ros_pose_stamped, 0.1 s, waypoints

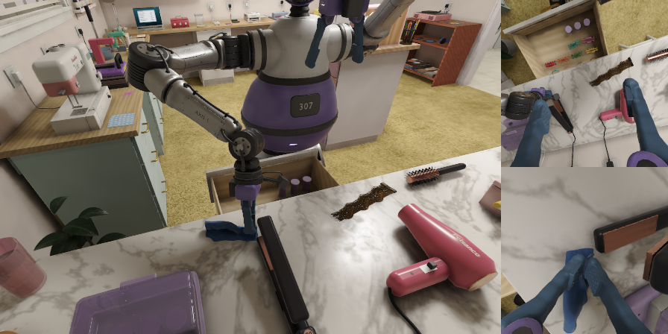R 576 -309 195, 38 -8 -92, 85 -37 38, 2. L 439 -72 537, 0 0 -100, 0 100 0, 100. Camera 971 -383 694, -78 16 -61, 23 97 -3
right_pose: {position: {x: 0.5764, y: -0.3086, z: 0.1950}, orientation: {x: 0.817, y: 0.542, z: 0.137, w: 0.142}}
right_gripper: {position: 0.0019}
left_pose: {position: {x: 0.4393, y: -0.0724, z: 0.5373}, orientation: {x: -0.001, y: 1.000, z: 0.000, w: 0.000}}
left_gripper: {position: 0.1000}

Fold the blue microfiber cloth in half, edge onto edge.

right_pose: {position: {x: 0.5761, y: -0.3152, z: 0.1860}, orientation: {x: 0.821, y: 0.544, z: 0.119, w: 0.121}}
right_gripper: {position: 0.0021}
left_pose: {position: {x: 0.4393, y: -0.0725, z: 0.5372}, orientation: {x: -0.001, y: 1.000, z: 0.000, w: 0.000}}
